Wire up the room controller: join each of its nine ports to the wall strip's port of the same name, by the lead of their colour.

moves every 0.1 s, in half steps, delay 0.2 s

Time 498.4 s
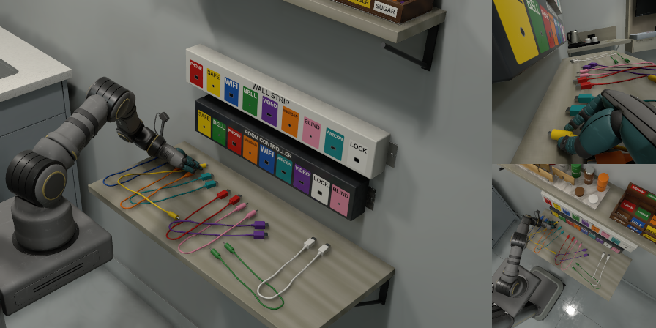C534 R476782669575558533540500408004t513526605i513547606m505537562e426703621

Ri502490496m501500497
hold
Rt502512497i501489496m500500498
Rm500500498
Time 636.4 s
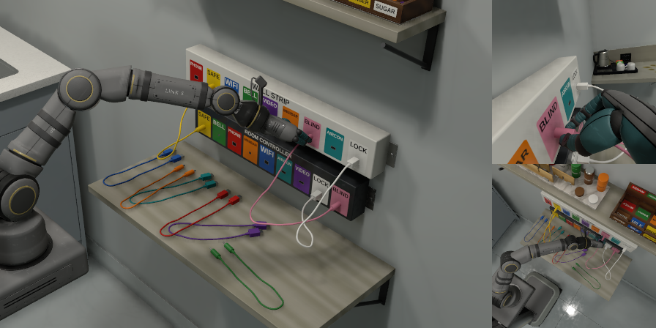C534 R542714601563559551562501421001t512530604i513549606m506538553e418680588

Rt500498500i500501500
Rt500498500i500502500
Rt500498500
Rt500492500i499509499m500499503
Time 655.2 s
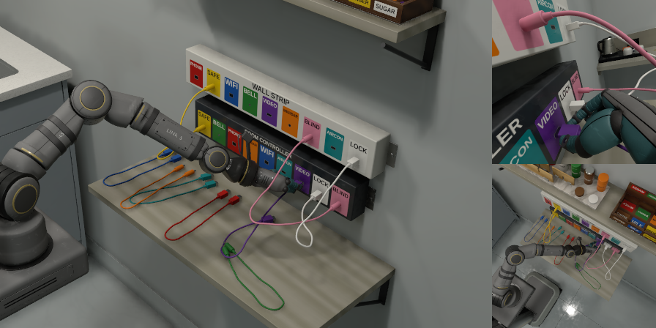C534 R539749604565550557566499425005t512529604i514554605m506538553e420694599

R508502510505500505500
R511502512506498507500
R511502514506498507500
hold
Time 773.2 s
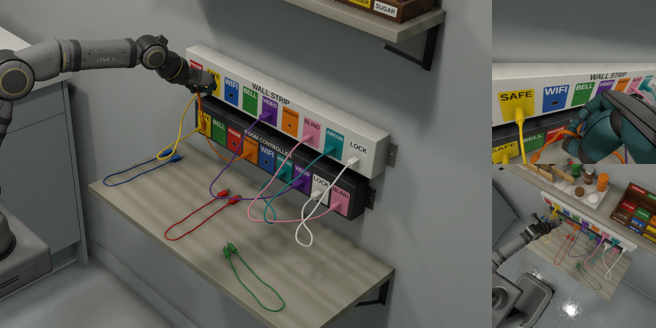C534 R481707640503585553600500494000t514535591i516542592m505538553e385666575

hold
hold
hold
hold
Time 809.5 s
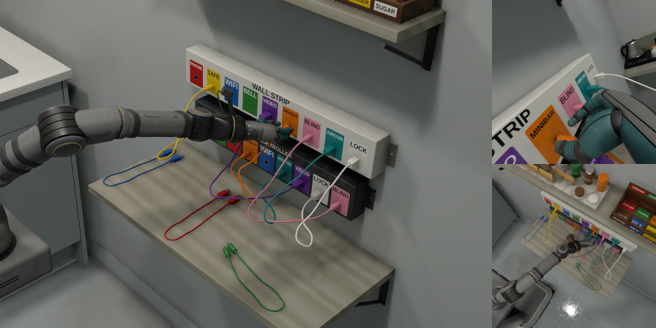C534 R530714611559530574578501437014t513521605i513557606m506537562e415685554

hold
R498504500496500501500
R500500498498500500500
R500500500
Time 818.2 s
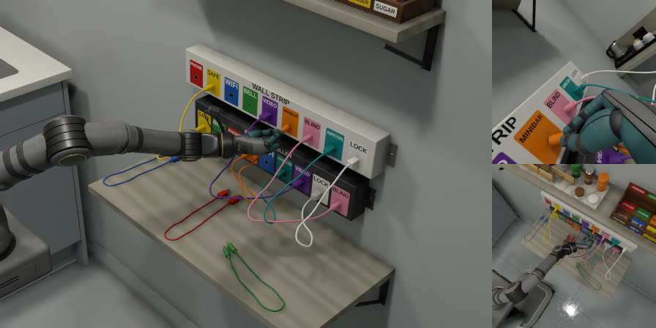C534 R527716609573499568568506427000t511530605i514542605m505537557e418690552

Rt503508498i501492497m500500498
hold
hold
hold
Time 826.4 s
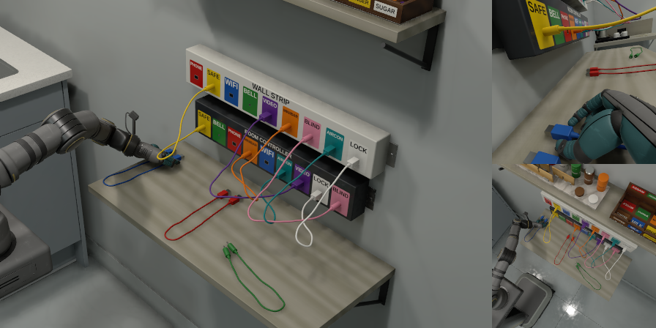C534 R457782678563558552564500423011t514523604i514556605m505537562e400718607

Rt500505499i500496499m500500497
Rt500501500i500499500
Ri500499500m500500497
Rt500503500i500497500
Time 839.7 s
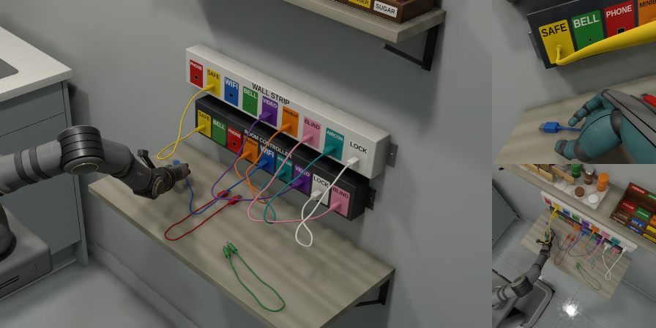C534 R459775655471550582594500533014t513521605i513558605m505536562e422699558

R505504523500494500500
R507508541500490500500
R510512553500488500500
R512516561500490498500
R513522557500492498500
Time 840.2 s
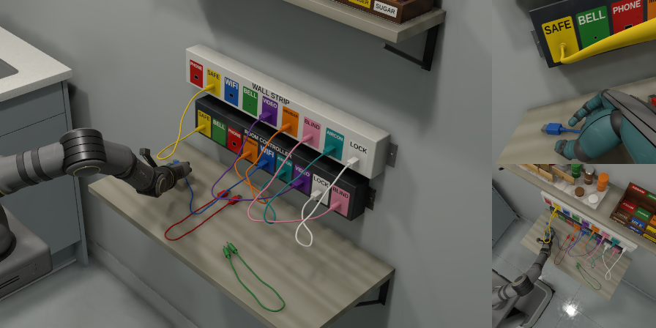C534 R460776659468550581593500536014t513521605i513558605m505536562e423702559

R510524543
R506524525500498500500
R505520511
R503514503
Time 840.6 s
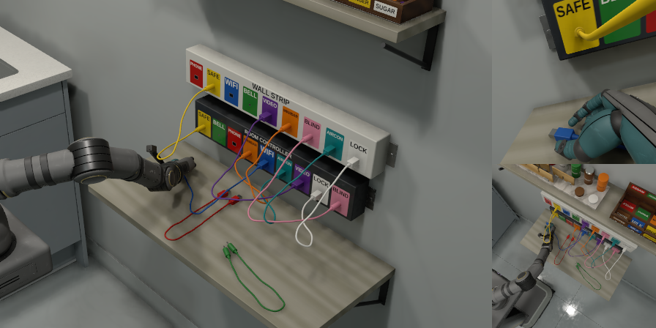C534 R461780669464550579591500542014t513521605i513558605m505536562e425711565

hold
hold
hold
Rt499506500i500495500
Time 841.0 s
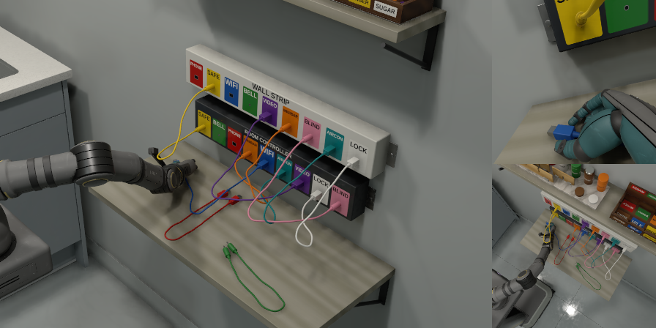C534 R462782670464550579591500542014t514520605i513558605m505536562e425714567

hold
Ri500495500
Rt499506500i500495500
Rt499506500i500495500
Rt499506500i500494500
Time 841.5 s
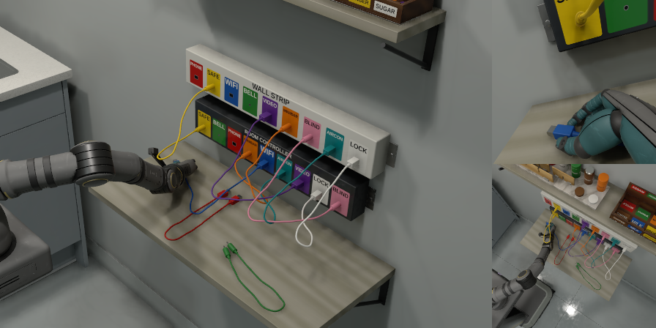C534 R462782670464550579591500542008t514525605i513554605m505536562e425714567

Rt499505498i500495498
Rt500510496i502490496m500500498
Rt501516494i503485494m500500497
Rt501516494
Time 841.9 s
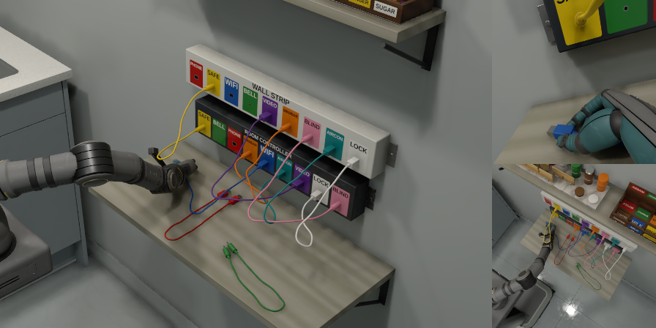C534 R462782670464550579591500542004t513527605i513552606m505536562e425714567

R500500500t500511496i501490497m500500497
Rt499507498i500494498m500500497
hold
Rm500500497
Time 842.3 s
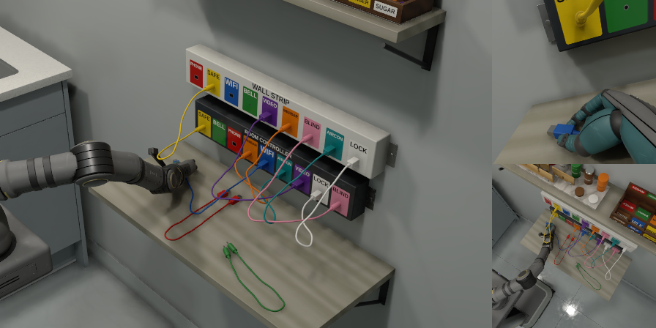C534 R462783670464550579591500542003t514528605i513552605m505536559e425714567

Rt500507498
hold
Rm500501498
hold
R494496493
R488488482500502500500t500508498i501492498
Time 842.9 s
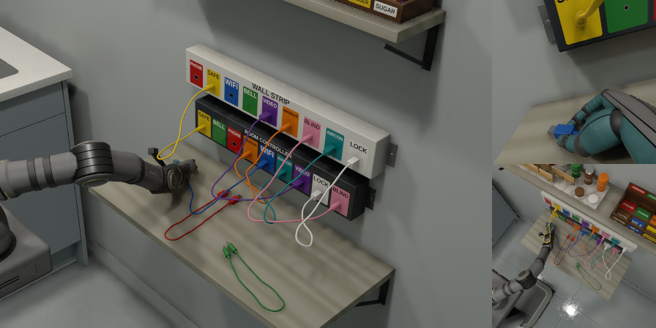C534 R462783670464550579591500542004t514528605i513552605m505537555e425714567

R477480462500506500500t500507498i501493498
R470476437500512500500
R468478413498520500500
R477482397498528500500t500508497i501492497
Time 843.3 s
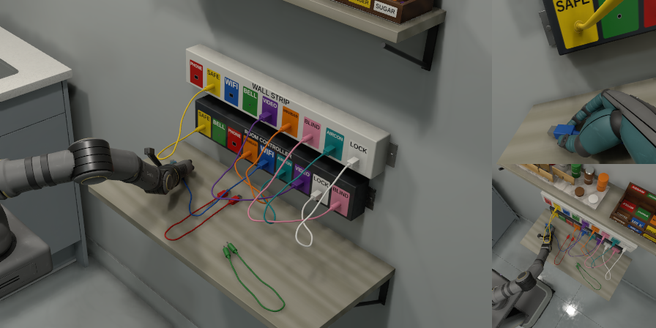C534 R459780666466550580592500540004t513528605i513552605m505538554e425711565

R489486386498534498500t501510497i502490497m500500499
R503488383498538498500t501512496i502489496
R513488384498542500500t501513496i502488496
R522488388498546500500t501514495i502486495
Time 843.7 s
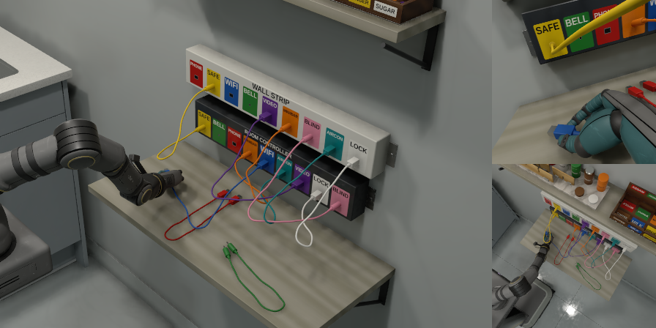C534 R456777648480551584597500523004t513528604i513552605m505538554e421696558

R530486395498550500500t501515495
R534480402498552500500
R537472408498556500500t502515495
R539462416498558500500
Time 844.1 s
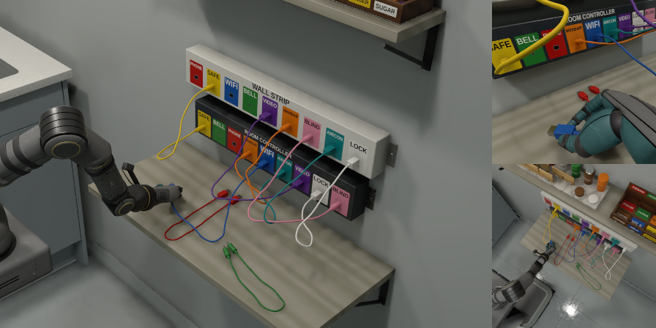C534 R461775628504552585600500495004t513528604i513552605m505538553e415686554

R537446428498558500500
R534428443496556501500
R530410461496552501500
R524396478497546503500
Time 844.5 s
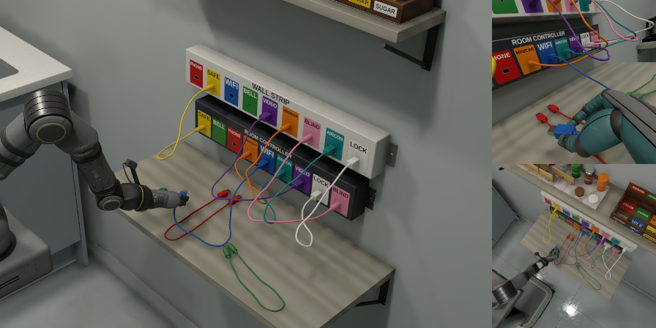C534 R468768613533554578592500461004t513528604i513552605m505538553e409678555

R520386496497538503500
R516380509497530503500
R515380523497522503500t501512496i502488496
R514382536498516502500t501508498i501492498
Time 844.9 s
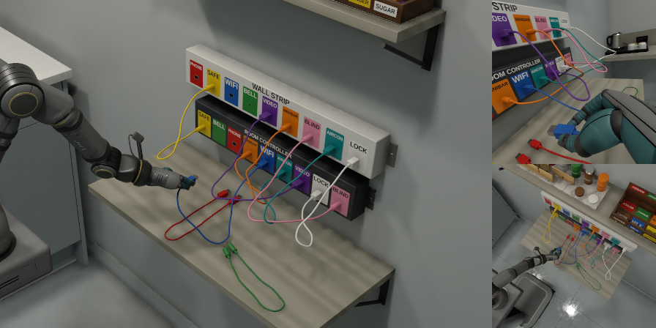C534 R473750609551556565578500438004t513528604i513552605m505538553e394667559

R513390550499512504500t501506498i501494498
R514398562498508502500t501507498i501493498
R519410576497506503500i501492498
R523424587t501509497i502491497
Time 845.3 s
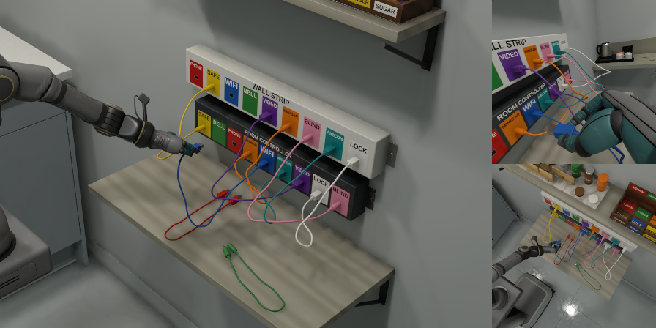C534 R476729615557558558572500430004t514528604i513552605m505538553e381661562

R531442593498502502500t501510497i502489497
R539462592t501512496i502488496
R543480583t501513496i502487496
R539492565500500500500t501515495i502485495
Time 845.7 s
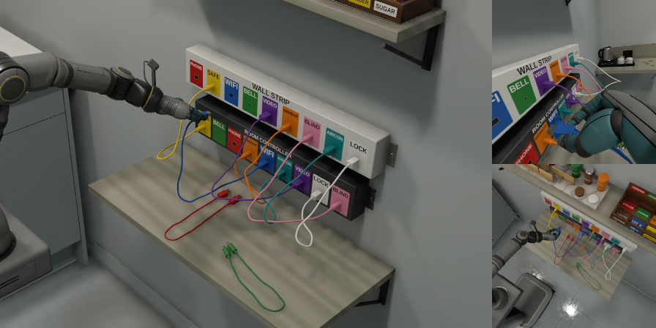C534 R480717631557560556570500429004t514528604i513552605m505538553e385663565

R530498541
R515500519
Rt501512496i502488496
Rt501508498i501492498
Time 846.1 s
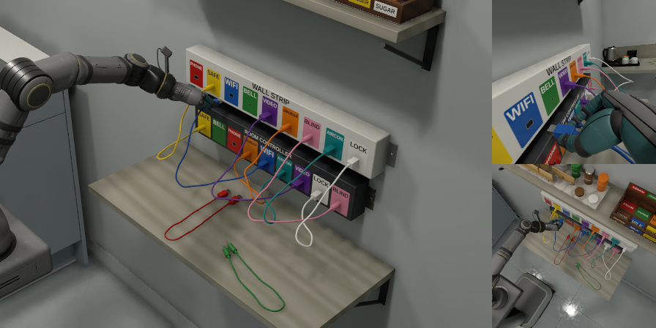C534 R486715641557560556570500429004t514528604i513551605m505538553e394669572

Rt501506498i501494498
R502500500
R505500503i501493498m500500501
R510500508502500498500
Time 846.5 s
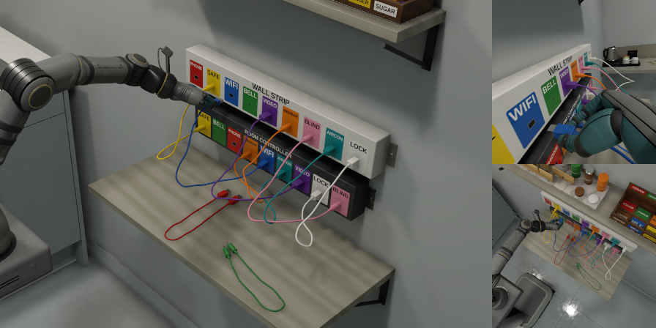C534 R487715642557560556570500429004t514528604i513552605m505537553e395670572

R515500513503500495500
R518500516505502495500
R518500516507502492500
R518500516
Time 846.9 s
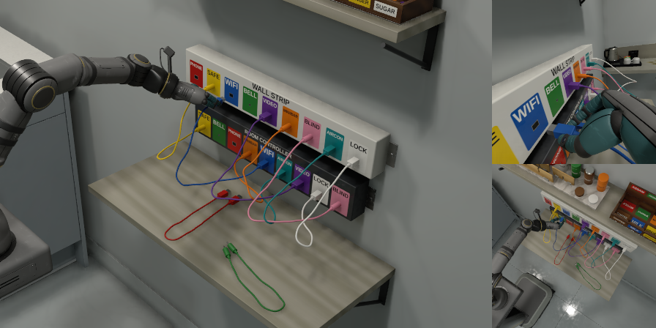C534 R488715643558558557570499429004t514528604i513552605m505537554e396671573

R518500515505500495500
R515500511
R514498509502500498500
R513498511
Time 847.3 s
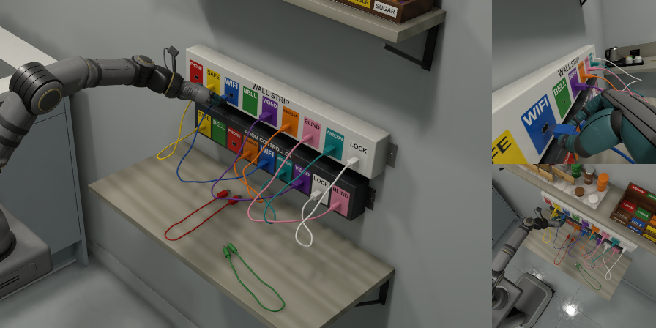C534 R491715647560555558570499428004t514528604i513552605m505537554e398674576

R512500510
R508500507
Rt501508498i501491497
Rt502509498i502490497
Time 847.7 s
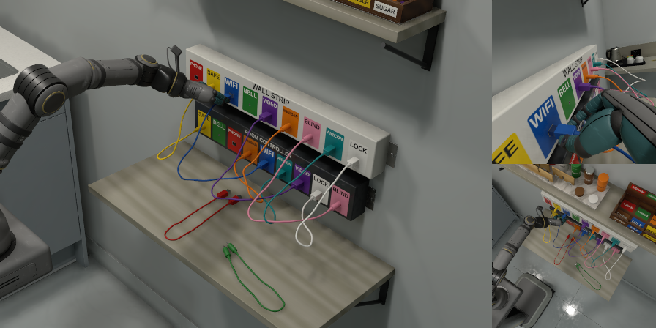C534 R493715648561554558570499428004t513528604i513552605m505537554e400675577

Rt502511497i502488496m500500499
Rt502512497i502487496
R505502503507500494500t503513496i502486495
R505504505517500484500t503512496i502487495e503500497
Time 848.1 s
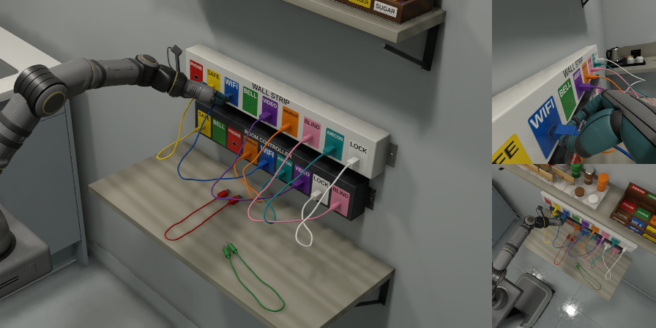C534 R493715648561554558570499428004t512528604i513552605m505537553e400676577

R506506507527498474500i502488496
R508508507532498468500
R505508505534498468500
R505508503534498468500t503511497i502489496
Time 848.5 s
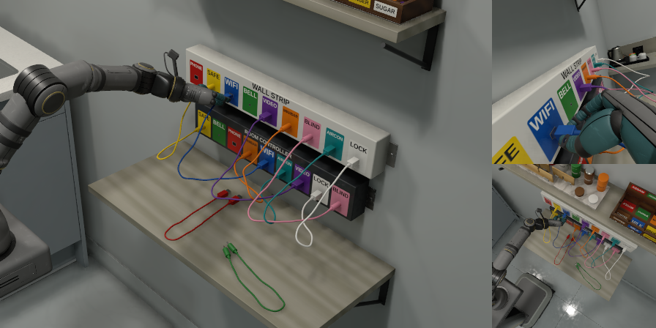C534 R494715649566541563570499428004t512528604i513551605m505537553e400675577

R503506503529498473500t502511497
hold
Ri502489497
hold
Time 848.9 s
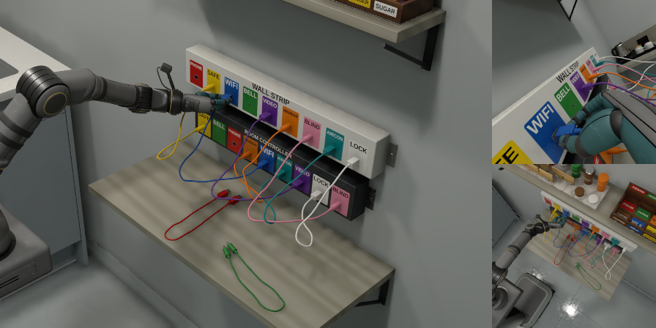C534 R494716649570517569570500429004t512528604i513552605m505537553e401677578

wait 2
R505500505
R506500509t503519493i503480492m500500501
R509500514t505530485i506470484
R510500518t506534481i507466480
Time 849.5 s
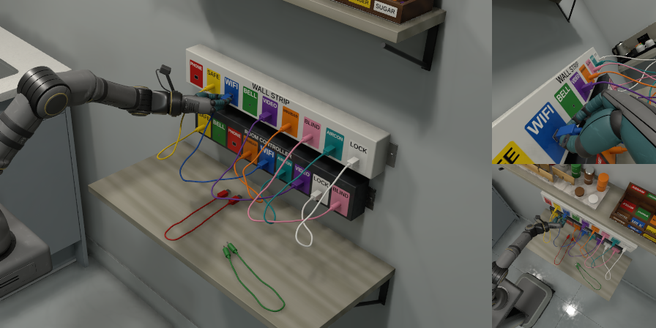C534 R494715649570514570570500429003t512529604i513552605m505537553e401677578

R513500522
R514500526
R517500529i507466480m500501500
hold
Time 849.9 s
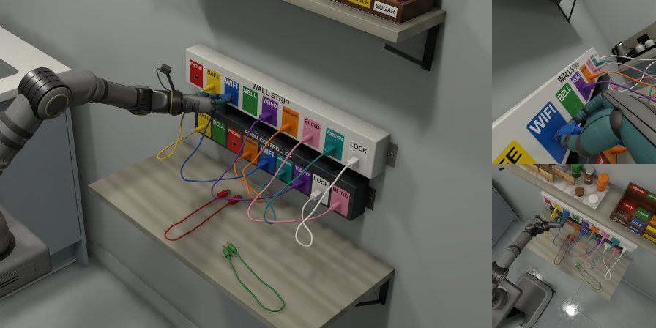C534 R494715650571514569570500429002t511531603i513552605m505537553e402678579

hold
hold
hold
R505502505500498500500t506529485i506468483
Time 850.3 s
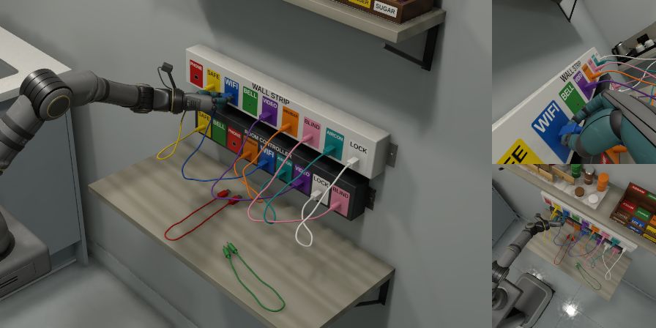C534 R495715651571514569570500428002t511531603i513552605m506538552e403679580

R499502494500500500500t504515494i503482493m500501503
R498502492t502496500i500499499m500498508
Rt502490501i500506500m500499506
R501502496t502489501i500507500m500499506
Rt501490501i500506500m499500505
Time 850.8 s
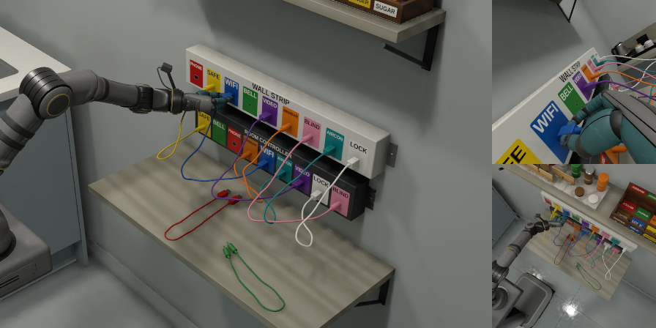C534 R495715650571515569569500428003t511529604i513553605m506538554e402678579

Rt500496500i500503500m499501508
R503500497i499500500m499501508
R495488489t500501500i500499500
R487474476m500502506
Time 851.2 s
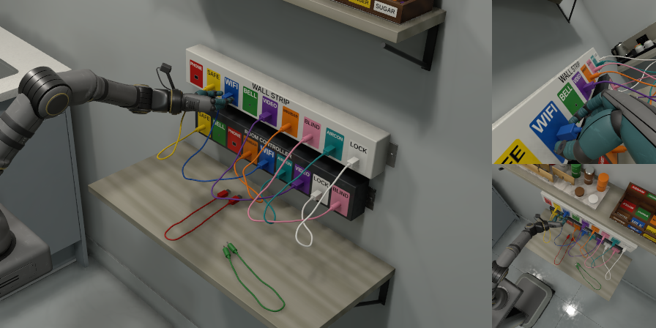C534 R494715650571514569569500428016t513519605i513560605m505536560e402678579

R468464450500498500500
R448462423500494500500m500500501
R436476397500490500500m500500499
R436494379500486500500m500499497
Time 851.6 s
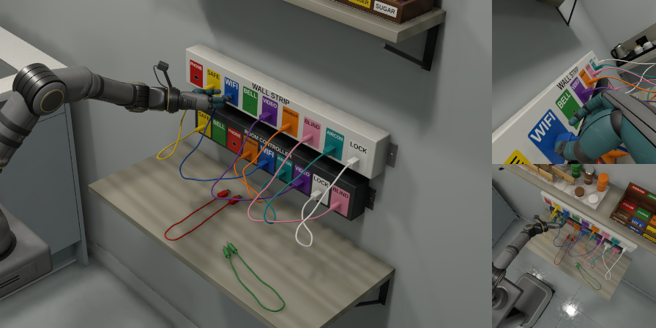C534 R492712646571514569570500428016t513520604i513559605m505537567e398673576

R448516368500482500500
R463534363498478500500t500502500i500498500m500500497
R482552363497472503500t500507499i500494499
R495564366495468505500t500502500i500498500
